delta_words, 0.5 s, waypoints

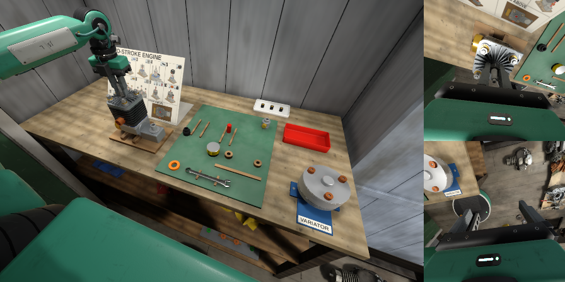R 521 293 82, 0 100 0, 93 0 -37, 110. L -330 328 562, 0 100 0, 98 0 -20, 19. Base. Head 22 46. Camera 547, 0 73 69, 100 0 0

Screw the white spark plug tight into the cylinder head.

R right 0 L right 2 near 1 tipaway 1 cw 62 close 19 E500500
